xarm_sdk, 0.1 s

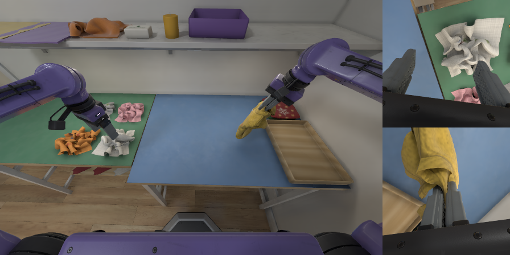R 512 -288 219, 19 21 -96, 58 77 28, 7. L 430 332 172, -1 0 -100, 42 91 0, 85. Base. Head 0 50. Camera 127 0 556, 64 0 -77, 0 -100 0
right.set_servo_cartesian([512.5, -288.4, 219.2, 163.6, 1.5, 142.5])
right.set_gripper_position(66)
left.set_servo_cartesian([430.1, 331.8, 171.6, -179.8, -0.2, 155.2])
left.set_gripper_position(765)
base.move(0.0, 0.0, 0.0)
head.move(0.0, 50.0)

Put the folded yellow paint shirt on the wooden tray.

right.set_servo_cartesian([516.0, -328.2, 219.9, 162.2, 1.5, 132.5])
right.set_gripper_position(36)
left.set_servo_cartesian([430.1, 332.0, 171.6, -179.8, -0.2, 155.3])
